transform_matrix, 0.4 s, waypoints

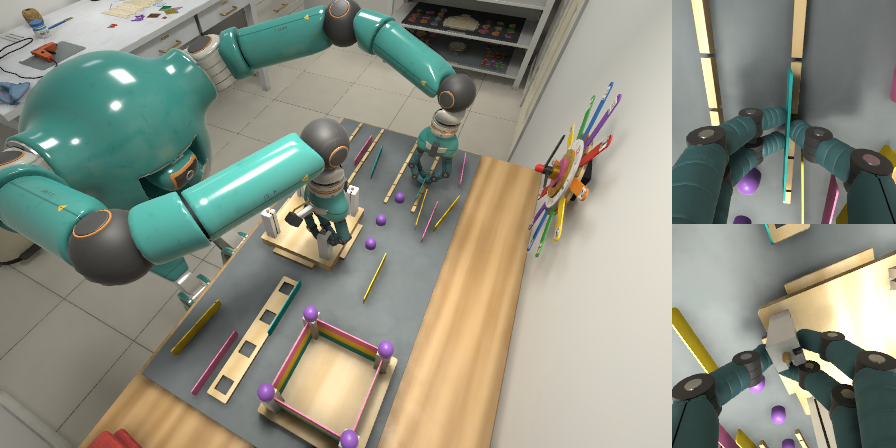R 539 32 101, -4 2 -100, -97 24 4, 6, tips 0 -14 145, 12 17 147, -12 0 144. L 628 344 40, -9 -1 -100, 99 7 -9, 0, tips 0 12 144, 12 -6 145, -12 -5 145. Camera 774 -295 651, -34 51 -79, 85 52 -3
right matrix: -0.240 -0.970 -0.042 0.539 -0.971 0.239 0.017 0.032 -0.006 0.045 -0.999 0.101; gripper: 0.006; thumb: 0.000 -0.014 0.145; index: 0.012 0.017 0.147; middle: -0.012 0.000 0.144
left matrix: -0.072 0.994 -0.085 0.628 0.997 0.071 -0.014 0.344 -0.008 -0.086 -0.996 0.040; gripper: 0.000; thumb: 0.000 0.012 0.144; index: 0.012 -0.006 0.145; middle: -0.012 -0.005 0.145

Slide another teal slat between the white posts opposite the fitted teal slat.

right matrix: -0.240 -0.970 -0.041 0.539 -0.971 0.239 0.017 0.031 -0.006 0.044 -0.999 0.102; gripper: 0.014; thumb: 0.000 -0.019 0.145; index: 0.012 0.022 0.147; middle: -0.012 0.005 0.145
left matrix: 0.085 0.993 -0.085 0.622 0.996 -0.086 -0.001 0.337 -0.008 -0.084 -0.996 0.091; thumb: 0.000 0.007 0.142; index: 0.012 -0.003 0.144; middle: -0.012 -0.002 0.144
